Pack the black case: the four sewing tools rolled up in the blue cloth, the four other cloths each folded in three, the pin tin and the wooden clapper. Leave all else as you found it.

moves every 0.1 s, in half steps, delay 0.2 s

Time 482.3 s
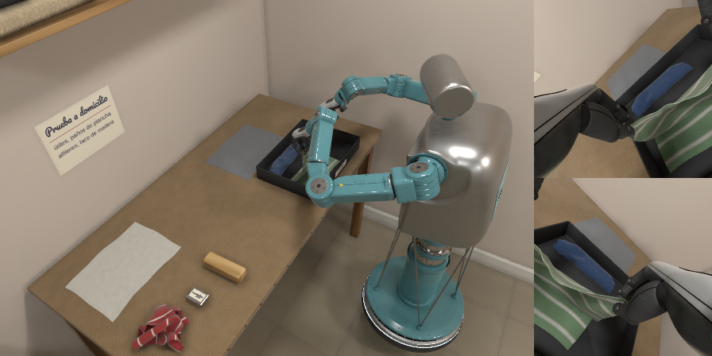C542 R554751604505600497418506557000t516542622i522553624m504553624e632723628 L524751561505600496582494443000t515460625i524449626m504451626e531729482

R520530487496500495500 L519530486496500495500
R519528486498500496500 L518528488496500495500e501510488
R517526489498500496500 L518526488498500496500
R514522490498500496500 L517522489498500496500
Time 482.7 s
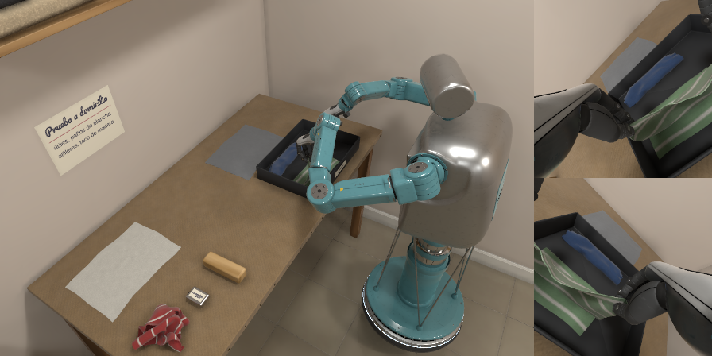C542 R558758601509599494418511557000t516542622i522553624m504553624e634726629 L528758558508599494582490443000t515460625i524449626m504451626e532733479

R513518492 L513518492
R510514492499500497500 L509514494499500497500
R505508496 L505508496
hold
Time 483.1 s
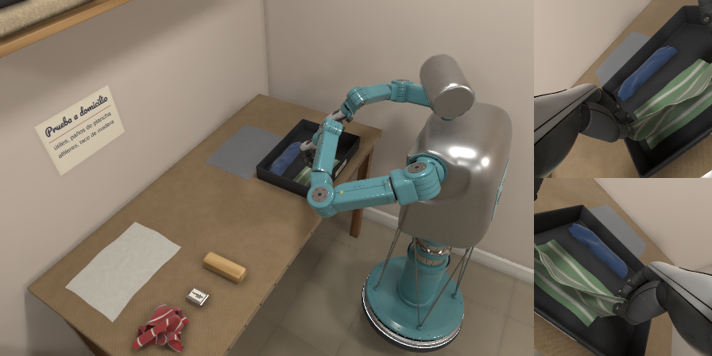C542 R562763599511599493419513557000t516542622i522553624m504553624e636729629 L532763556511599492582487444000t515460625i524449626m504451626e532735477

R500500500
hold
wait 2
R508508496 L508508496
R515516488 L517516489
